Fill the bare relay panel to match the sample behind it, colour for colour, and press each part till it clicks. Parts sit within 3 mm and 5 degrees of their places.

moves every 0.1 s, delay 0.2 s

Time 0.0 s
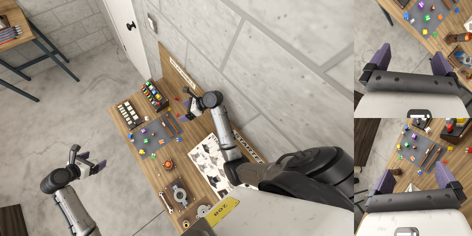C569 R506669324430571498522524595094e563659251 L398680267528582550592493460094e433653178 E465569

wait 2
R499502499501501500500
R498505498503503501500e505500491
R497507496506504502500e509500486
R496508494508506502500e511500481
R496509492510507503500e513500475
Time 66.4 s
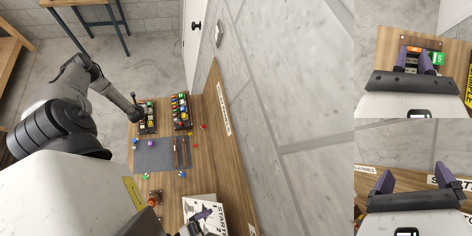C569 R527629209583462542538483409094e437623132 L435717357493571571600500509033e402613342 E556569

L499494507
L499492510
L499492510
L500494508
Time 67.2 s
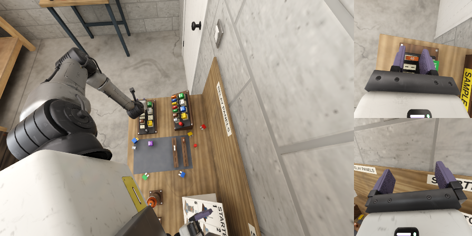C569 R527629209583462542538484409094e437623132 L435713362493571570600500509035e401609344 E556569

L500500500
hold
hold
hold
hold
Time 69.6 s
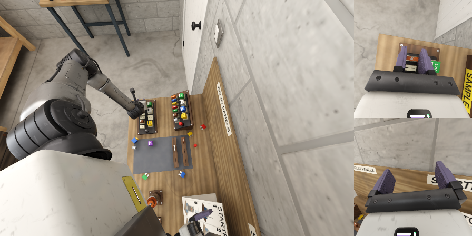C569 R527629209583462542538483409094e437623132 L435714362493571571600500509028e401610343 E556569

L500498499
hold
L500497499
hold
hold
L500498499500500500510
L500499499500500500507
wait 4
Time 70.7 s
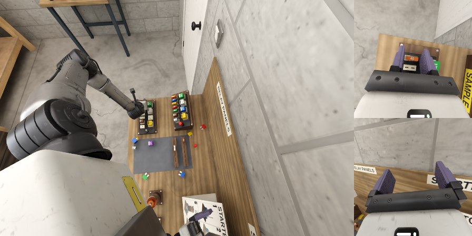C569 R527629209583462542538484409094e437623132 L435714362493570571600500509038e401610343 E556569

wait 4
L500501500
hold
hold
hold
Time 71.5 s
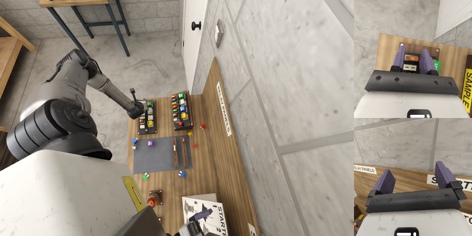C569 R527629209583462542538484409094e437623132 L435714362493571571600500509035e401610343 E556569

L497492493
L494484484
L492483470
L495487457500501500497
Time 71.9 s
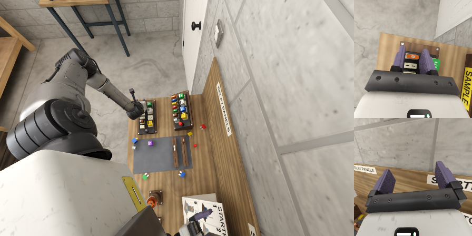C569 R527629209583462542538484409094e437623132 L434711359493571571600500509035e399608344 E556569

L506492447499505501500
L518495444498510502500
L532498447498515502500
L541500453498518501500e517526493
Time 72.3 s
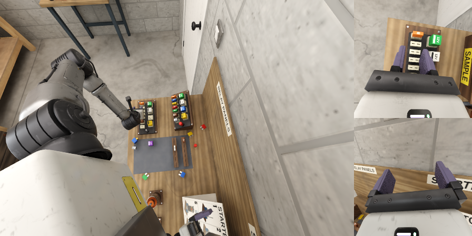C569 R527629209583462542538484409094e437623132 L436707338498572570600502502035e398611341 E556569

L548501459498519501500e522526494
L552501464498519501500e525525493
L554503467498518500500e527524492
L556504469498518499500e529523493
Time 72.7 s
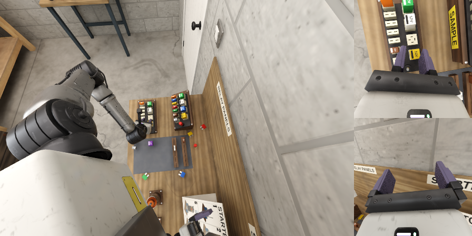C569 R527629209583462542538484409094e437623132 L455706320515574566597503474032e407622338 E556569

L557504472498518499500
L558504474498518500500
L558504476498517500500
L559505477498517499500
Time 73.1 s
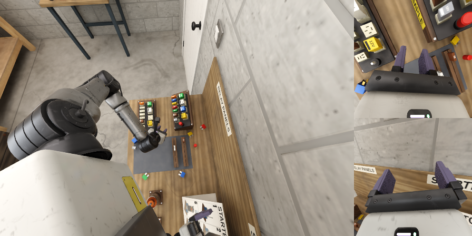C569 R527629209583462542538484409094e437623132 L477708309530575559588502453032e417629336 E556569

L560506479499516499500
L559507480499515500500e543510492
L556508482499514500500
L550508485499513500500
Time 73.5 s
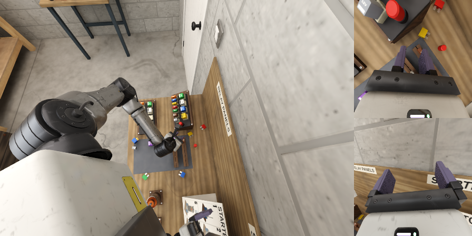C569 R527629209583462542538484409094e437623132 L502711299543576549574501433032e432637332 E556569

L542510487499511500500
L534511489499508500500
L522513493500505500500
L511514497500503500500
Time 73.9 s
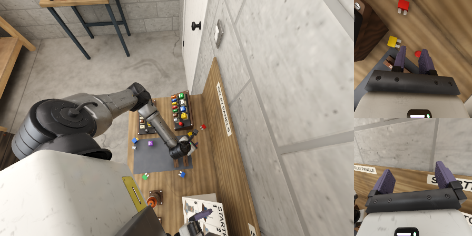C569 R527629209583462542538484409094e437623132 L524715292552576539560500420032e451640326 E556569

L504511499
hold
L500501499
hold
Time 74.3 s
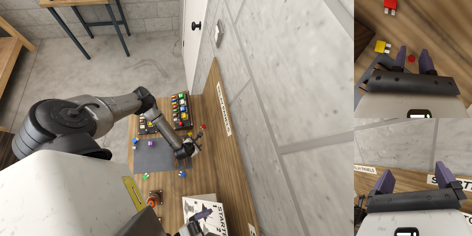C569 R527629209583462542538484409094e437623132 L528720291553576537558500418032e454642324 E556569

hold
hold
L500505501
L500509501
L500510500
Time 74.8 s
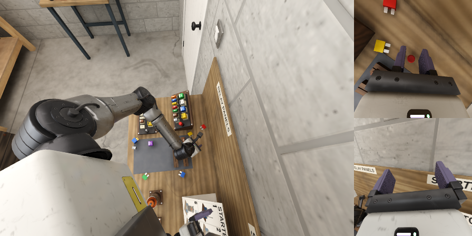C569 R527629209583462542538484409094e437623132 L527720291553576537558500418032e454642324 E556569

L500509500
L500507500
L500505500
hold
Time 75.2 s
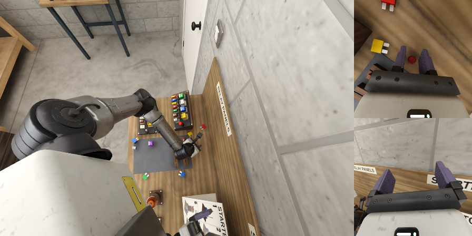C569 R527629209583462542538483409094e437623132 L527724292553576537558500418032e454643322 E556569

hold
L500500499500500500481
hold
hold
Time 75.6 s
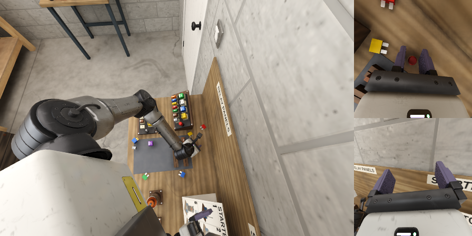C569 R527629209583462542538484409094e437623132 L527725292553576537558500418032e455644321 E556569

hold
hold
hold
hold
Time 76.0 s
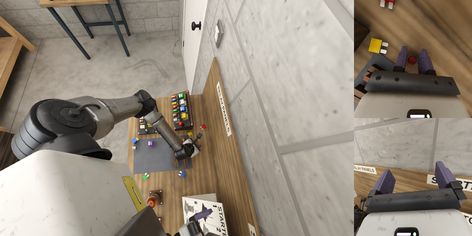C569 R527629209583462542538484409094e437623132 L527725292553576537558500418020e455644321 E556569

hold
L500500500500500500494
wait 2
L498487501
L494474502
L482467507500498500500
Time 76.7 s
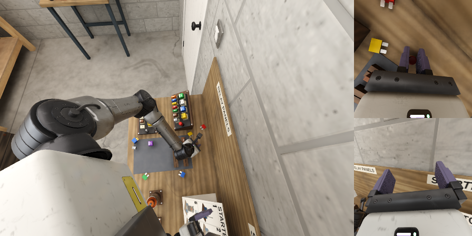C569 R527629209583462542538483409094e437623132 L527723291553576537558500418019e454643322 E556569

L469466511500497500500
L455470514500496500500e466482526
L446476516500495500500
L442482518500494500500
